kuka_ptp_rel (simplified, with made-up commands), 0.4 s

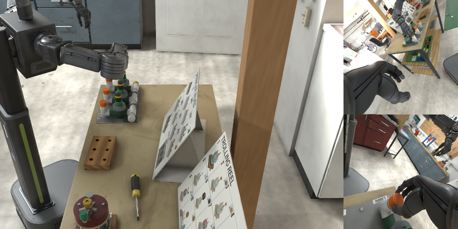R joints 92 71 -108 132 103 -46 -39, 347 -157 89, 0 0 -100, 1 100 0, 23, tips 12 20 104, 23 55 105, 4 54 106, -9 36 47, -18 35 43. L joints 115 77 -110 109 123 -66 -50, 443 281 203, 1 0 -100, -26 97 0, 31, tips 13 -17 105, 20 -61 105, 6 -61 105, -9 -34 55, -18 -32 50. Torso joints 737. Base. Camera -414 -1661 995, 50 65 -56, 79 -61 1

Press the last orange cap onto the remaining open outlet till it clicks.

R: PTP_REL {A1 -1.33, A2 -0.36, A3 -0.46, A4 -0.72, A5 -0.87, A6 0.99, A7 -0.65}
R: GRIP(7.3)
L: PTP_REL {A1 -0.06, A2 -0.13, A3 -0.01, A4 -0.18, A5 0.06, A6 0.01, A7 -0.08}
